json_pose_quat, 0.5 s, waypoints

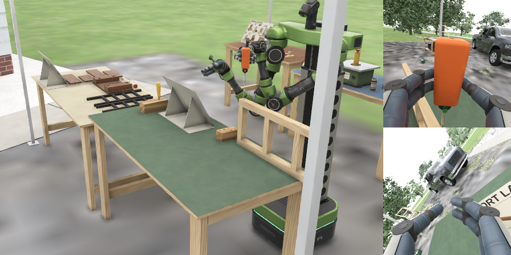R 535 -337 1168, 97 22 -7, 11 -70 -71, 12, tips 0 -15 146, 12 14 147, -12 14 147. L 494 -19 1291, 63 76 -13, 77 -64 0, 35, tips 0 27 145, 12 -25 146, -12 -25 145. Base. Camera 1955 1692 1815, -51 -77 -38, -84 55 0
{"right": {"position": [0.535, -0.337, 1.168], "rotation": [0.331, -0.700, 0.207, -0.598], "gripper": 0.012, "thumb": [0.000, -0.015, 0.146], "index": [0.012, 0.014, 0.147], "middle": [-0.012, 0.014, 0.147]}, "left": {"position": [0.494, -0.019, 1.291], "rotation": [0.280, -0.678, -0.320, -0.599], "gripper": 0.035, "thumb": [0.000, 0.027, 0.145], "index": [0.012, -0.025, 0.146], "middle": [-0.012, -0.025, 0.145]}, "base": [0.000, 0.000, 0.000]}

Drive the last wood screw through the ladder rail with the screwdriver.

{"right": {"rotation": [0.330, -0.700, 0.205, -0.599], "gripper": 0.013, "index": [0.012, 0.016, 0.148], "middle": [-0.012, 0.015, 0.147]}, "left": {"position": [0.495, -0.017, 1.286], "gripper": 0.021, "thumb": [0.000, -0.007, 0.131], "index": [0.012, 0.005, 0.133], "middle": [-0.012, 0.005, 0.132]}}
